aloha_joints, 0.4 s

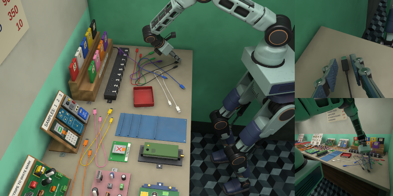R joints 26 61 0 82 -31 70 -27, 373 -315 43, -60 -23 -76, -35 94 0, 31. Torso joints 397. Base. Camera 774 960 1044, -13 -69 -71, -98 18 0
[0.459, 1.067, 0.005, 1.428, -0.532, 1.223, -0.479, 0.22, 0.397, 0.000, 0.000, 0.000]

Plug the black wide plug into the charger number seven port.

[0.464, 1.088, 0.004, 1.409, -0.524, 1.217, -0.469, 0.19, 0.397, 0.000, 0.000, 0.000]
